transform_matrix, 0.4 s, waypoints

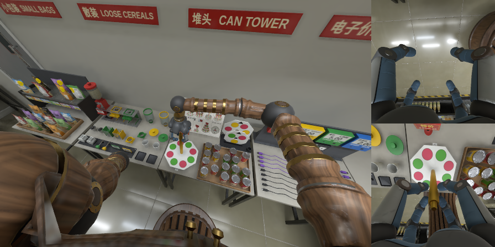R 554 159 251, 0 -1 -100, -68 -73 0, 38, tips 0 -29 179, 29 0 179, 0 29 178, -29 0 179. L 79 782 26, 0 0 -100, 64 -77 0, 120, tips 0 70 179, 69 0 179, 0 -69 179, -69 0 179. Base. Camera 111 22 933, 63 15 -76, 23 -97 0
right matrix: 0.731 -0.682 0.001 0.554 -0.682 -0.731 -0.007 0.159 0.005 0.005 -1.000 0.251; gripper: 0.038; thumb: 0.000 -0.029 0.179; index: 0.029 0.000 0.179; middle: 0.000 0.029 0.178; ring: -0.029 0.000 0.179
left matrix: 0.766 0.643 -0.002 0.079 0.643 -0.766 -0.004 0.782 -0.004 0.002 -1.000 0.026; gripper: 0.120; thumb: 0.000 0.070 0.179; index: 0.069 0.000 0.179; middle: 0.000 -0.069 0.179; ring: -0.069 0.000 0.179
base: 0.000 0.000 0.000

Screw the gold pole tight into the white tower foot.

right matrix: 0.875 -0.485 -0.002 0.555 -0.485 -0.875 0.000 0.159 -0.002 0.001 -1.000 0.251; index: 0.028 0.000 0.178; middle: 0.001 0.029 0.178; ring: -0.030 0.000 0.179
left matrix: 0.766 0.643 -0.002 0.080 0.643 -0.766 -0.004 0.782 -0.004 0.001 -1.000 0.027; gripper: 0.121; index: 0.070 0.000 0.179; middle: 0.000 -0.070 0.179; ring: -0.070 0.000 0.179
